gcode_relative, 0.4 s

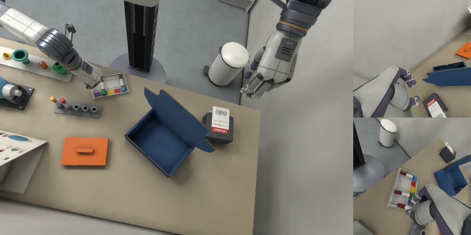R 419 -72 867, 10 -27 -96, -13 95 -28, 2, tips 15 34 124, 16 58 126, 7 45 63, -11 43 56, -22 42 51. L 459 424 1215, 0 0 -100, -100 0 0, 30, tips 15 -24 124, 24 -69 125, 7 -70 125, -10 -40 66, -21 -39 60. Camera 745 222 1612, -34 10 -93, -20 96 18

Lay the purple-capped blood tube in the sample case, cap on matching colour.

T1 G91 G1 X-12.4 Y5.2 Z-10.0 A-3.3 B15.8 C2.7 S0.0
